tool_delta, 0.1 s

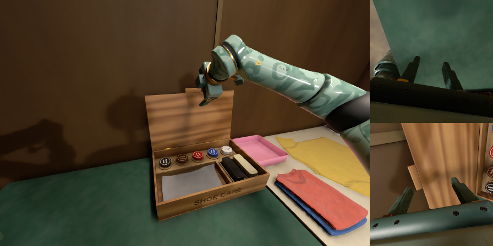R 63 108 505, -22 58 78, 16 81 -56, 84. L -377 307 92, -1 100 -1, 4 1 100, 49. Base. Head -17 26. Camera 1246, 0 43 90, 100 0 0

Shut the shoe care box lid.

R500499501 L500500500 B500500500
